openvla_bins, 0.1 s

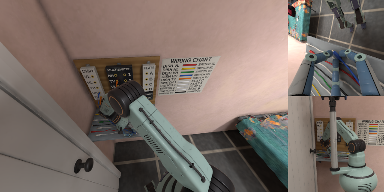R -82 264 715, 64 66 39, -72 34 60, 19, tips 0 -17 146, 15 9 146, -15 7 146. Base. Head -25 43. Camera 1544, 0 -73 -69

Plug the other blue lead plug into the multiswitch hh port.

128 127 129 128 128 128 19 128 128 128 128 128 128 128 127 127 128 128 128 128 128
